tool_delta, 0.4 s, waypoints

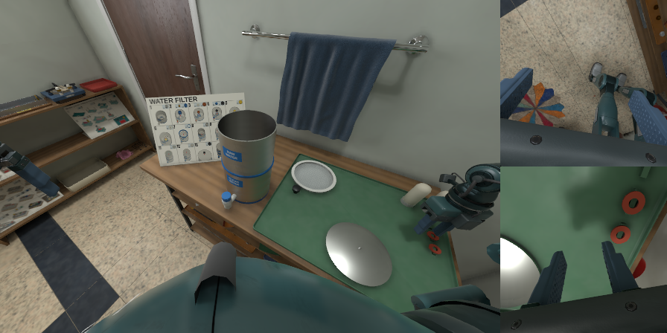R 520 477 219, -1 100 -10, 99 0 -10, 42. L -439 258 181, 0 100 1, 95 0 31, 110. Base. Head -8 45. Camera 562, 0 70 71, 100 0 0

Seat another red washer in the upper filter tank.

R487553542498500483500 L500500500 B500500500 E500500
